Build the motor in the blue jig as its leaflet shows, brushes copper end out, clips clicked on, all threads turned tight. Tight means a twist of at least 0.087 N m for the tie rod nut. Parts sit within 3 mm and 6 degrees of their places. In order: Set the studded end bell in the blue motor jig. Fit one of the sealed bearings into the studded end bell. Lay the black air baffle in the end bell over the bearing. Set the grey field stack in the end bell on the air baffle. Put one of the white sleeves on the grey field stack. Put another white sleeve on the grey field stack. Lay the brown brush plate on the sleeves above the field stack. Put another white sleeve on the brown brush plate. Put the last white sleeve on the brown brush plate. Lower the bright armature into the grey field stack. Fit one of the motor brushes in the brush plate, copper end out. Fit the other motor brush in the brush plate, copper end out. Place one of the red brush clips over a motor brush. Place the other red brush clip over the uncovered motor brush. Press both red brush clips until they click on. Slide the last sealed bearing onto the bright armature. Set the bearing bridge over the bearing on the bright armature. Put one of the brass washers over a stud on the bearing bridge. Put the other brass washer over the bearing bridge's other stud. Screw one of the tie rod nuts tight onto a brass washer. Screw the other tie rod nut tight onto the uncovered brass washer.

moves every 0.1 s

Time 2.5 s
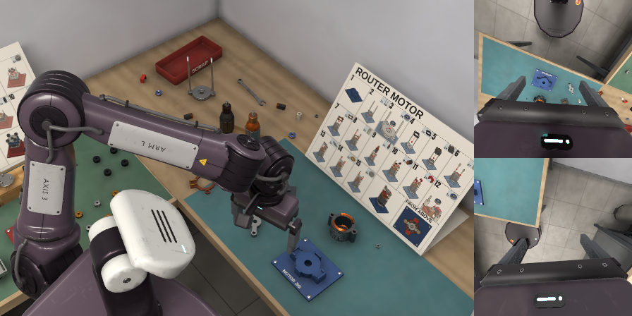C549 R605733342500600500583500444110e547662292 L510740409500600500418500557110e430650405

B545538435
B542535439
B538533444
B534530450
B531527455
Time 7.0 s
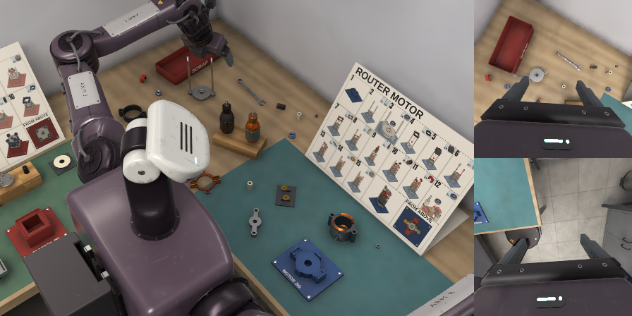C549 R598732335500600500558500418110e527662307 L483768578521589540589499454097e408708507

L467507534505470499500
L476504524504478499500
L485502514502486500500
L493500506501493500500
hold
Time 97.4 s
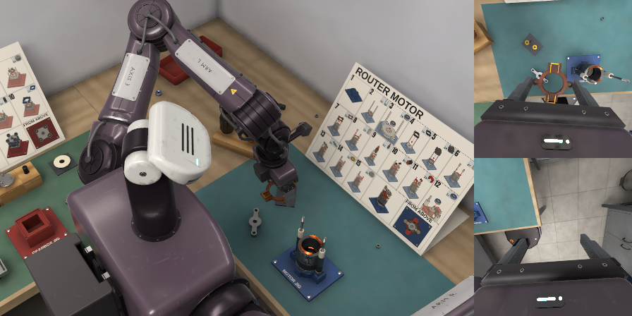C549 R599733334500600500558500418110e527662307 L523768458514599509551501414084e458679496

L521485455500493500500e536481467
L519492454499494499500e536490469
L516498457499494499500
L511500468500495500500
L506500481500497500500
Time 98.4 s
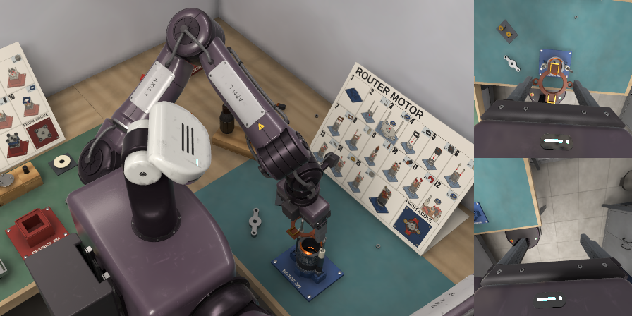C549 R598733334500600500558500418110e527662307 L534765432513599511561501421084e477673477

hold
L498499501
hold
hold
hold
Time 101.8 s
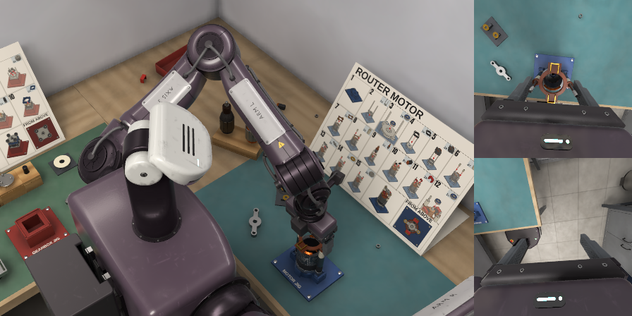C549 R599733334500600500558500418110e527662307 L540782435513599511563501422084e486683478

hold
L498500501500500500500
Le501498497
hold
hold
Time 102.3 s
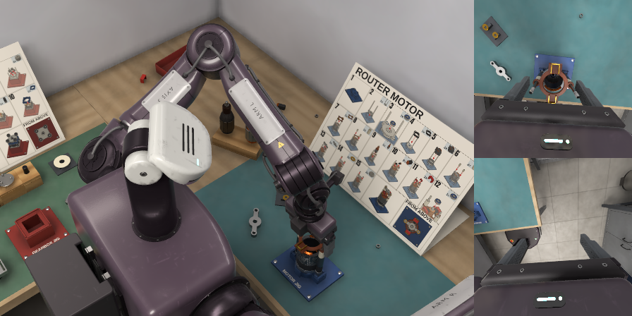C549 R599733334500600500558500418110e527662307 L540783435513599511563500422094e485682477

hold
hold
L499495500
L499490500
L498481500
L498473501
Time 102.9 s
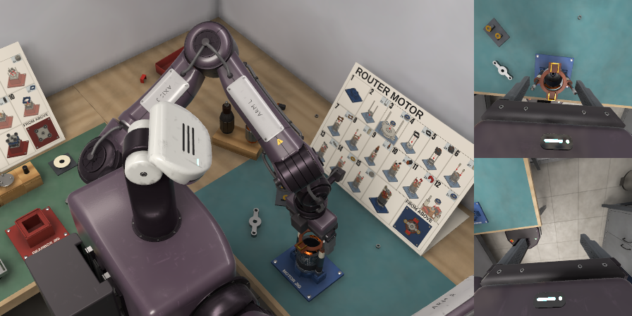C549 R599733334500600500558500418110e527662307 L540778435513599511563501422094e484680477

L496465505501500499500
L494462512502500498500
L489468525503500495500
L485478537505500493500e465488517
L481491546507500492500e463494520
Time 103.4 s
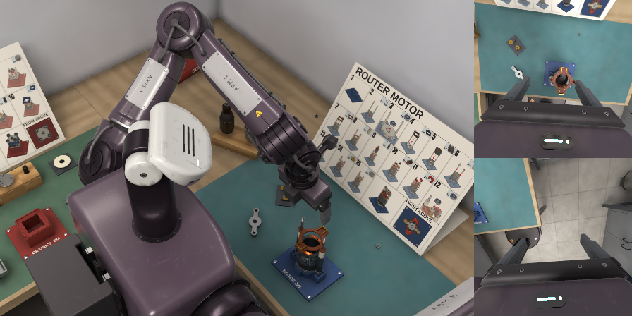C549 R599733334500600500558501418110e527662307 L536761445520597516563500422094e470672483

L479501549507500492460e464502524
L477510549507500492460e465508526
L477514548507500492460e464513526
L475515547506500493500e461517525
L472516546506500494500e457521524
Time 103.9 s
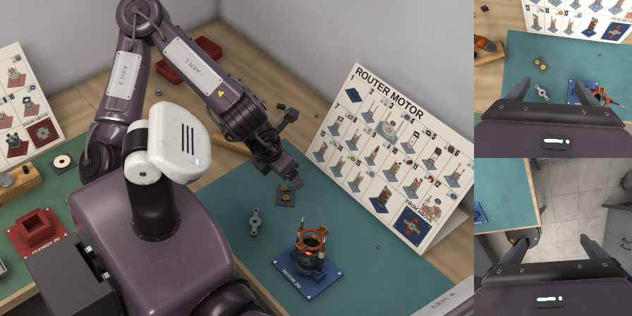C549 R599733334500600500558500418110e527662307 L526766470533591527563500422092e448677497

L470516544505501494460e451527522
L468517543504500495463e444535521
L465517541503500496500e439549517
L463517539502500498500e433558509
L460518535e433559496
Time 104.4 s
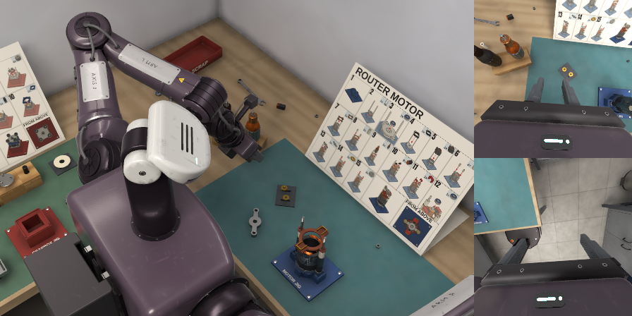C549 R599733334500600500558500418110e527662307 L507776496542585533562500422033e415700507

L460518531
L459519527499500501500
L456520526498500502500e448554464
L453520525497500504500e457534462
L451519523497500505500e465516463
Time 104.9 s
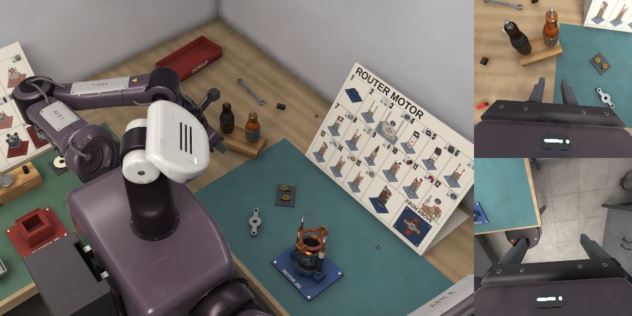C549 R598733334500600500558500418110e527662308 L484787512539587530562499421033e383730492

L451519520497500505500e471507465
L451518518496500506500
L450518516495501507500e483497476
L450518515494500507500e485488481
L452518513495500507500e491486487
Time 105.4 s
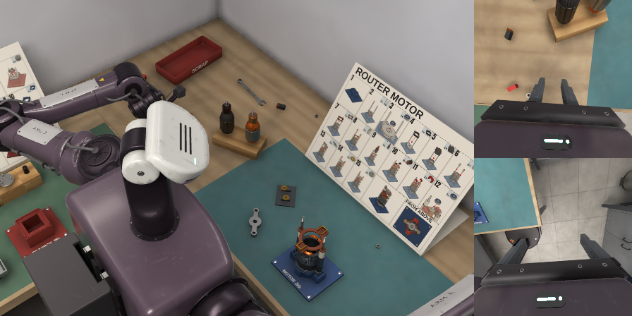C549 R598733334500600500558500418110e527662308 L457798522529593522562499421033e370730476

L456517512495500507500
L467513508496500505500
L479508505498500503500
L490504502499500502500
hold
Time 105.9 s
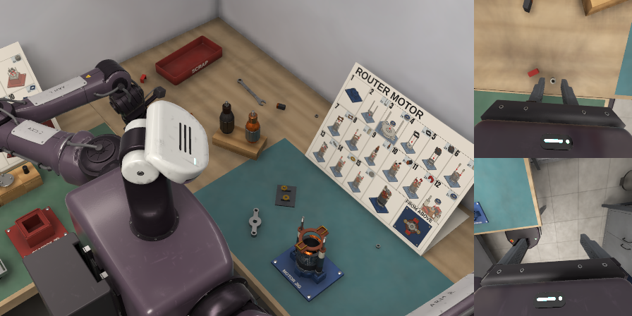C549 R598733335500600500558500418110e527662308 L441804527521597516561500421033e368727473

hold
hold
L499499499
L499501499
L500505499
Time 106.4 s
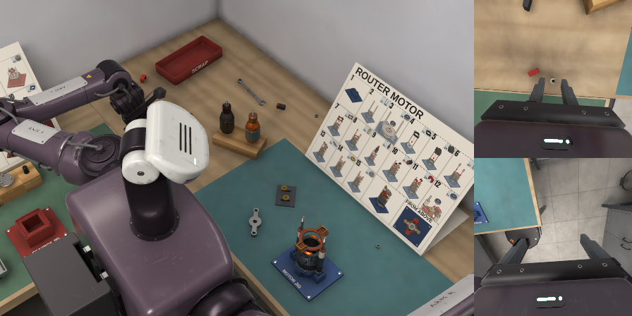C549 R598733334500600500558500418110e527662308 L441805527520597516561500421033e368727473

L501510499
L501514499
L500514500
L499511500e500502501
L500506499e500505500
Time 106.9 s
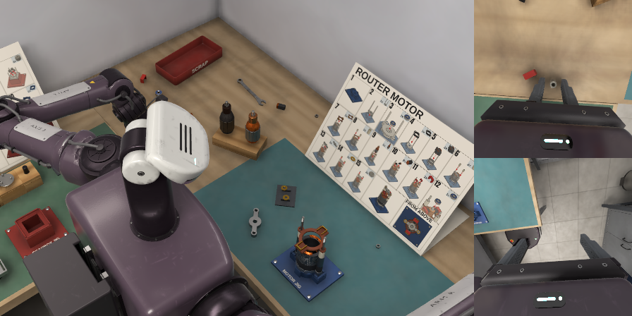C549 R598733335500600500558500418110e527662308 L442812527520597516561500421033e369727474

Le500503500
L499500499
hold
L499499499500500500468
L500499499
hold
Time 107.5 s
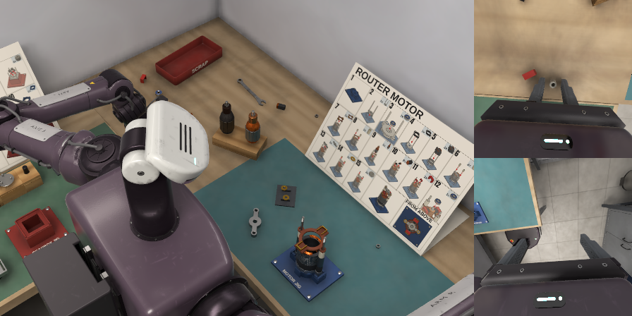C549 R598733335500600500558500418110e527662308 L442812527520597516561500421033e369728474

hold
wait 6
L500499499
hold
hold
L500494499
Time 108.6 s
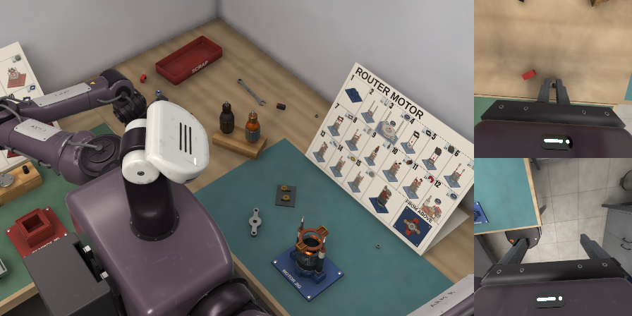C549 R598733335500600500558500418110e527662308 L442811527520597516561500421012e369728474

L501489498
L508484493
L517480489
L529479483
L539481477e515491526
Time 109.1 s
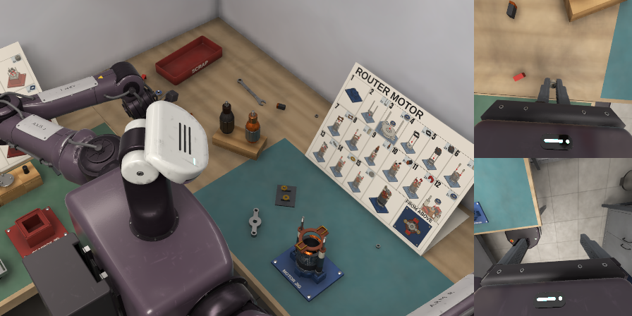C549 R598733334500600500558500418110e527662308 L452802521520597516562500421012e371727477

L544482473
L545483471
L545482470
L544482469
L542483468
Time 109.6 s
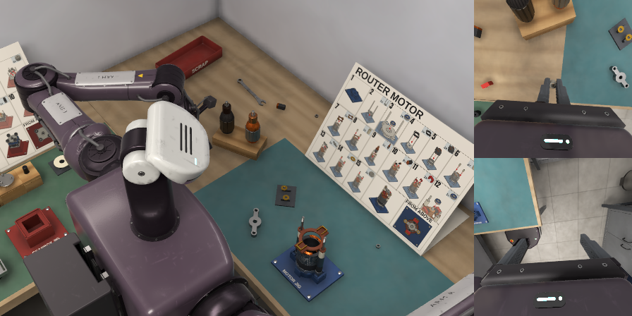C549 R598733335500600500558500418110e527662308 L477792504520597516561500421012e388722496

L542483467
L541482465e557484530
L539482464e560476524
L538482462e564470517
L537482461e566461507
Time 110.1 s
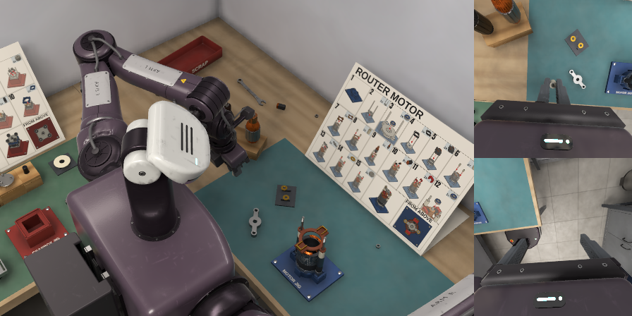C549 R599733334500600500558500418110e527662308 L499783484520597516561500421012e420711511

L535482459e563451496
L534482458e559445485
L532482457e555446475
L531482457e550456470
L530483456e546465467
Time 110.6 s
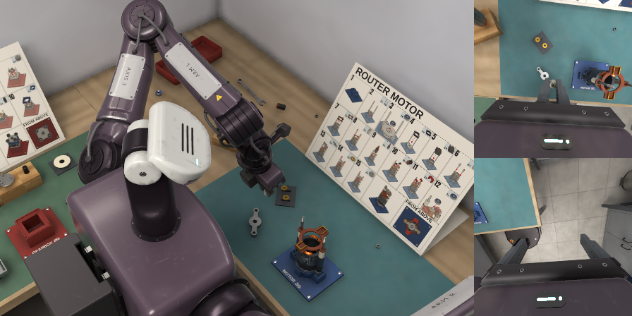C549 R599733334500600500558500418110e527662307 L517773461520597516562501421012e452683501

L529483456e541470464
L526484458e537479466
L523485461e532488471
L517489471
L510493482
